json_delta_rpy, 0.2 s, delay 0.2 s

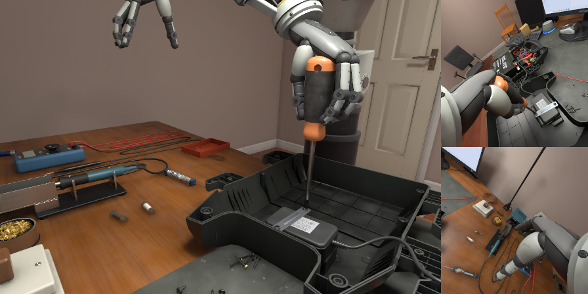R 593 -69 281, 0 0 -100, 100 0 0, 81, tips 13 -10 103, 18 89 104, 3 90 105, -11 90 102, -24 88 86. L 530 240 189, 11 -2 -99, 13 -99 3, 20, tips 13 -23 104, 20 -55 104, 5 -56 104, -9 -36 47, -18 -35 43. Camera 836 427 254, -61 -73 -30, -77 64 1

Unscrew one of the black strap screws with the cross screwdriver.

{"right": {"position": {"x": 0.0, "y": -0.1, "z": 0.0}}, "left": {"position": {"x": 1.1, "y": -1.1, "z": -0.2}, "rotation": {"roll": -0.6, "pitch": 0.1, "yaw": -24.2}, "grip": 0.06}}
